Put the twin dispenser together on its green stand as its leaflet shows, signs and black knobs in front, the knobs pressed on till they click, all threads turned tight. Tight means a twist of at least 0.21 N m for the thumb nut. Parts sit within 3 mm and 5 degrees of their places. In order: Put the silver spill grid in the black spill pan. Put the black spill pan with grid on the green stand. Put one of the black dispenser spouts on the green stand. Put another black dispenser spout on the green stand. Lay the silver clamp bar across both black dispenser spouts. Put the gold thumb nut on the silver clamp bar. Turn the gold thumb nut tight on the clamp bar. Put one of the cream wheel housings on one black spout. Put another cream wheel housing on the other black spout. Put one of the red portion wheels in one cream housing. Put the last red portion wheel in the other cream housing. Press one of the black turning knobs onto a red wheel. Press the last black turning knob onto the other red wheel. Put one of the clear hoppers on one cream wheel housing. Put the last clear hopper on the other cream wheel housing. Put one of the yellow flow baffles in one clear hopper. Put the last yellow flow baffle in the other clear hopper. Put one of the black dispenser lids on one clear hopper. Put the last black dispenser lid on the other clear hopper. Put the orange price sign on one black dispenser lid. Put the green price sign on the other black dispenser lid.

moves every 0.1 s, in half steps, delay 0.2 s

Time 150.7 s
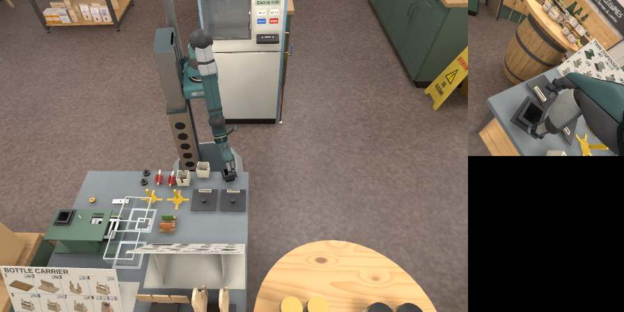C550 R474806489501600499526498403074t516502624i524591626m506591625e452677557

hold
hold
R500500500
hold
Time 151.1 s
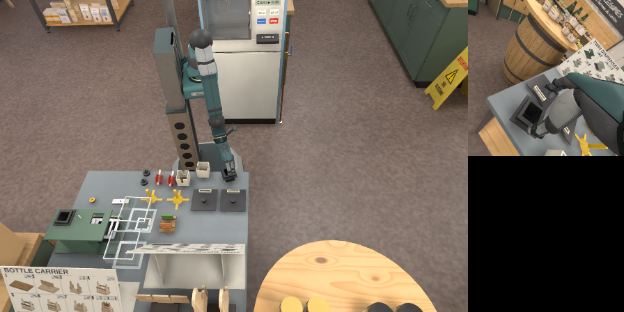C550 R474806488501600498526498403074t516502624i524591626m506591625e451677557

hold
hold
R499514502 B500500500
R496526502
R497524500
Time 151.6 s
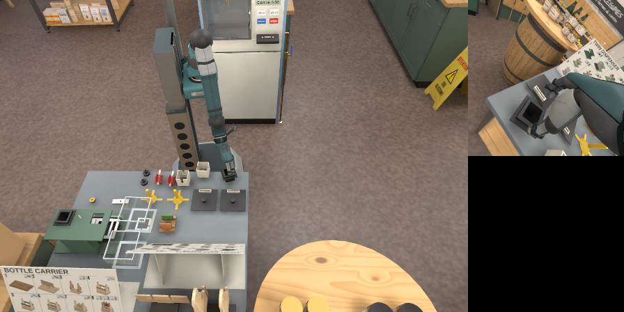C550 R474806488501600498526498403074t516502624i524591626m506591625e451677557

hold
hold
hold
hold
